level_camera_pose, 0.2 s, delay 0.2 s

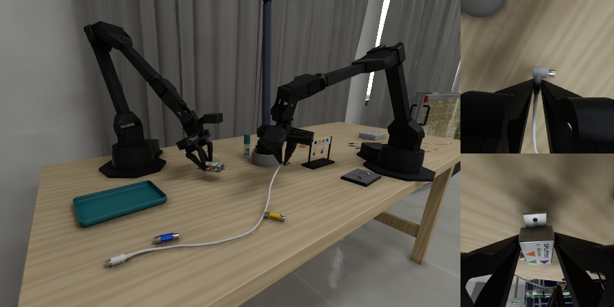R -67 250 683, 45 88 -17, 34 1 94, 35. L 159 225 651, 7 98 21, 88 4 -47, 8. Camera 294, 0 29 96, 100 -2 0
R483562421545588483534501594035 L540556413507598521588504453008

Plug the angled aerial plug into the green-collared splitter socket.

R486554423545588486527501596031 L535551408487597519599513501003
